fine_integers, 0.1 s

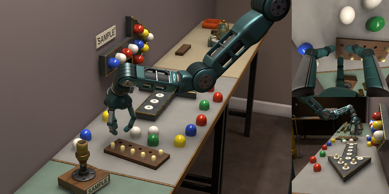R 549 240 72, 0 0 -100, -77 64 0, 33, tips 0 -25 152, 22 13 152, -21 12 152. Base. Camera -32 1691 887, 29 -87 -41, -95 -31 0
54944,23985,7180,13289,-28431,27,3330,0,-2527,15217,2169,1252,15199,-2125,1227,15240,0,0,0

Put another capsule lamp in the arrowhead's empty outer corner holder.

55360,27582,6536,13490,-28323,26,3359,0,-2510,15150,2193,1247,15184,-2143,1233,15249,-1,0,0
